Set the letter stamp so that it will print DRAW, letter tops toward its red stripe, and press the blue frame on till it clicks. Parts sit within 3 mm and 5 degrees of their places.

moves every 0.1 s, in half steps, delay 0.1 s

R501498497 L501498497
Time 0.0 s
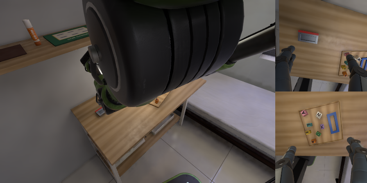C540 R529636455497600503566499575126t500425646i512574647m488574647e580578388 L446636433500600504563497578126t500575645i512426647m488426647e477582341

R506498499 L500498496
R512498500500502500500 L499500489502498499500
R527500508500506500500 L490504474502496496500
R549502514497510499500 L481508454502492495500
R578502525495514498500 L468514426502486492500
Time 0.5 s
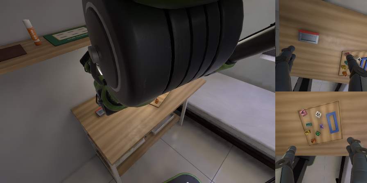C540 R530636455497600503567499575126t500425646i512574647m488574647e581579388 L445636432500600505562496578126t500575645i512426647m488426647e477583340

R608502533495520498500 L456518401503480489500
R637504540495526498500 L445520375505476488500
R661504545495530498500 L439520351505472488500
R678502547495534498500 L436518334506468490500
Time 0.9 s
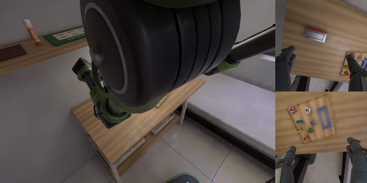C540 R548637461498600500575501566126t500425646i512574647m488574647e591580390 L438639416506600507553491584126t500575645i512426647m488426647e477592325

R689500545496536498500 L437516324506464494500
R695498544498538497500 L441512318505462497500
R697498540499538498500 L443508314504460500500
R697496536502540499500 L447502312504458502500
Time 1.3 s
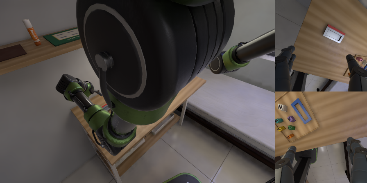C540 R573637468499600498585502552126t500425646i512574647m488574647e601581392 L429642392507599512538486592126t500575645i512426647m488426647e481598311

R695494532504540500500 L451496312503458505500
R685494526506538499500 L456492311502456508500
R671492523508536498500 L459488310500452512500
R646492519508532498500 L462484310499450514500
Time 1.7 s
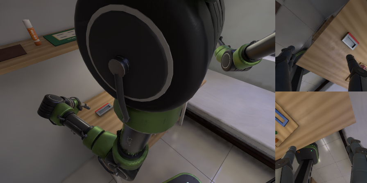C540 R604636474498600500594502533126t500425646i512574647m488574647e615580393 L420642363503599516516484597126t500575645i512426647m488426647e491603296

R619492515507526496500 L463480309497448515500
R587494511505518497500 L468478309495448516500
R557494507503512498500 L471476310494446517500
R531496501 L474474312492446518500
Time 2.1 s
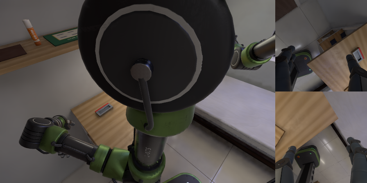C540 R624636477499600503598500518126t500425646i512574647m488574647e624578394 L414639333491598515490484598126t500575645i512426647m488426647e503605288

R516496500502504499500 L477472313490446519500
L482472322488448520500
L487474335488450519500
L491476358488458516500
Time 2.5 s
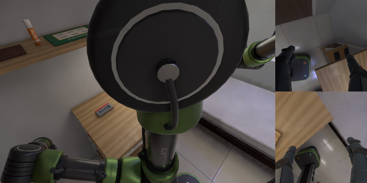C540 R628635478500600504599499515126t500425646i512574647m488574647e626578394 L410634304478597507464485592126t500575645i512426647m488426647e512605287

L494480384489466513500
L497486414492474509500
L498492444
L499496466495490503500
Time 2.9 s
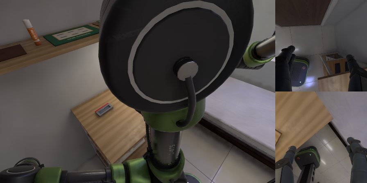C540 R629635478500600504599499515126t500425646i512574647m488574647e626578394 L409631284470595497447486584126t500575645i512426647m488426647e516605288

hold
hold
hold
hold
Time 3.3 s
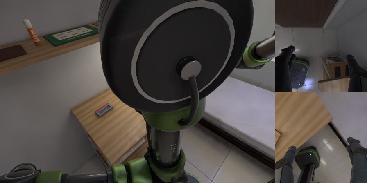C540 R629635478500600504599499515126t500425646i512574647m488574647e626578394 L409631280469595494443487581126t500575645i512426647m488426647e517605289

hold
hold
R498496497
L498500497
R500496496
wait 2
